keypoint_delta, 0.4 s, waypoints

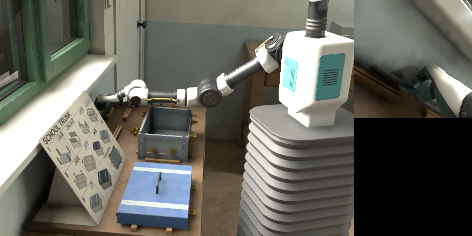R -322 693 1656, -42 91 3, -90 -42 8, 0, tips 15 38 124, 16 56 125, 6 45 63, -10 38 59, -21 39 54. Base. Camera 765, 2 38 92, 100 -4 0

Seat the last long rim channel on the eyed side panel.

R597393439526509498516509500t503517493i503483493m500500500r500501499l501500500 B500500500
